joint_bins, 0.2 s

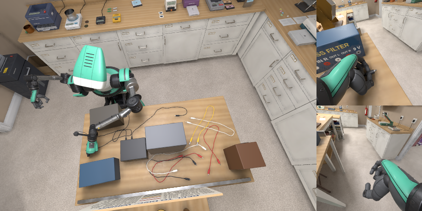R joints 144 143 -64 133 108 -97 38, 252 -455 132, 30 40 -87, 82 -58 2, 17, tips 17 24 106, 17 69 108, 6 44 75, -10 40 66, -22 39 60. L joints 125 17 -101 88 73 -53 93, 627 -120 22, -1 -46 -89, -100 -3 3, 0, tips 17 -35 106, 19 -57 109, 7 -43 64, -9 -40 58, -21 -40 52. Torso joints 102. Base. Camera 835 443 1110, -43 0 -90, 11 99 -5

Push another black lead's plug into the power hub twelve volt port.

128 128 127 128 128 128 128 46 128 128 128 128 128 128 128 128 128 128 128 128 128 128 128 135 134 128 141 126 116 147 1 128 128 128 128 129 127 128 127 128 127 127 127 128 128 128 129 128 128 128
